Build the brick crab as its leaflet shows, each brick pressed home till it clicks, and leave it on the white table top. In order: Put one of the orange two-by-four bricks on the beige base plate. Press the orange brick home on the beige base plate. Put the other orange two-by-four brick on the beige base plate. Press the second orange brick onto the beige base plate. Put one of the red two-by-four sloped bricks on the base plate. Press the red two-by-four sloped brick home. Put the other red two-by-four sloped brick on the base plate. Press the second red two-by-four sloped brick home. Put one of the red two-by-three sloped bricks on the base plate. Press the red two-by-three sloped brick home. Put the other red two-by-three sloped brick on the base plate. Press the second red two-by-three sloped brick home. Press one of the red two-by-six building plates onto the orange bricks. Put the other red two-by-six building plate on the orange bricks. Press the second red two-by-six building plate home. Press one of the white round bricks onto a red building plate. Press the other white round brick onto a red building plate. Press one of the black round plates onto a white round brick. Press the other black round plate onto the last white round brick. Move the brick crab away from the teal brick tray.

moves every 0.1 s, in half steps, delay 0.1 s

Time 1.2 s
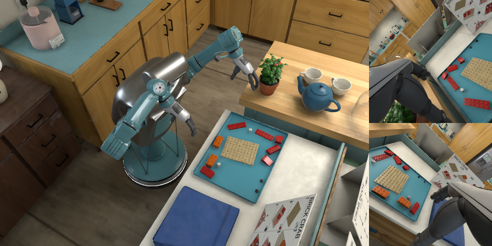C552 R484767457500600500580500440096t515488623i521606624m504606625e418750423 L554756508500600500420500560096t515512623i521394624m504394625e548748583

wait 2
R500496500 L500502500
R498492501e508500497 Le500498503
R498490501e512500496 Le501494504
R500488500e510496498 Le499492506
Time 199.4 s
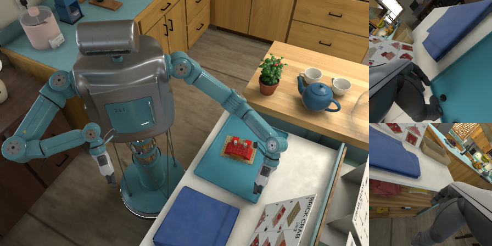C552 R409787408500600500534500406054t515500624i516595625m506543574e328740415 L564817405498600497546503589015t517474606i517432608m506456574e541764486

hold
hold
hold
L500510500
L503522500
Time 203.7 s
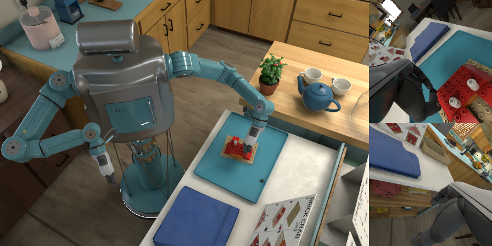C552 R409787408500600500534500406054t515500624i516595625m506543574e328740415 L557809456499600497546503589004t518468607i518442609m507455563e532760536

L496508537
L499514516
L501510504
hold
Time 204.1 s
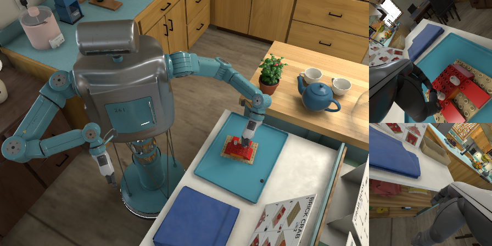C552 R409787408500600500534500406054t515500624i516595625m506543574e328740415 L557810461499600497546503589004t518468607i518442609m507455563e529760539

hold
hold
L499506498
L499512498
L500512500
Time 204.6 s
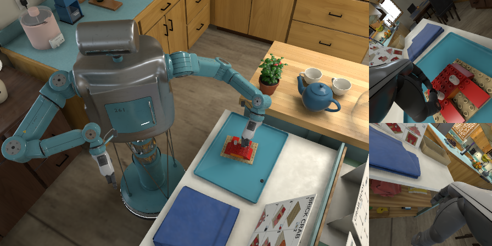C552 R409787408500600500534500406054t515500624i516595625m506543574e328740415 L557811461499600497546503589004t518468607i518442609m507455563e529761539

L500508500
hold
hold
L498502501501500502500
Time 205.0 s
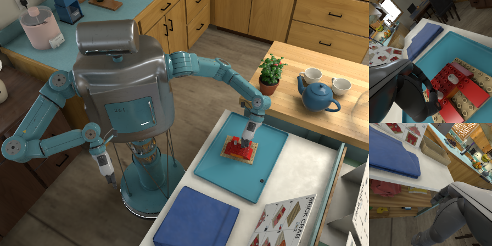C552 R409786408500600500534500406054t515500624i516595625m506543574e328740415 L557812461499600497546503589004t518468607i518442609m507455563e529761539

hold
L500502503
hold
hold
hold
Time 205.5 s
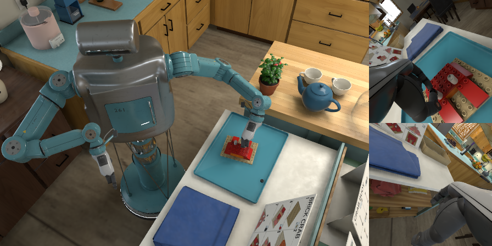C552 R409787408500600500534500406054t515500624i516595625m506543574e328740415 L557812461499600497546503589004t518468607i518442609m507455563e529761539

L500504500
L500508500
L500510503
L500510503
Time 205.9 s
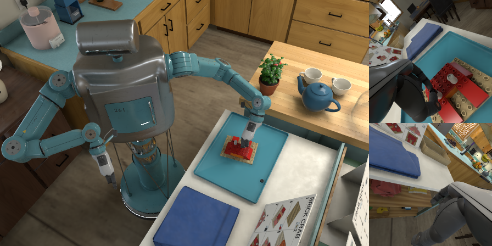C552 R408787408500600500534500406054t515500624i516595625m506543574e328740415 L557813461499600497546503589004t518468607i518442609m507455563e529761539

L498508501
hold
hold
Lt500489494i502512494m500500499
L498508501
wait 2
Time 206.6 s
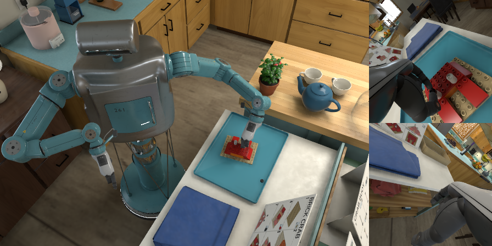C552 R408787408500600500534500406054t515500624i516595625m506543574e328740415 L557813461499600497546503589004t518467607i518442609m507455562e529761539

hold
L500506500t500494497i501506497
L500504500t501500500i500501500
L500500500t500501500i500499500
L500498500t500502500i500498500
L500496500t500503501i500497500
L500494500t500505500i499493500m500501503
Lt500507500i499491499m500501506
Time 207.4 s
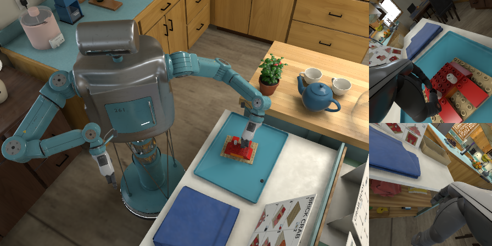C552 R409787408500600500534500406054t515500624i516595625m506543574e328740415 L557813461498600497546503589008t518470608i518440609m507455562e529761539

Lt499504500m500500507
Lt500501499m500500506
Lt500499499i500499500m500500505
L502498499m500501504
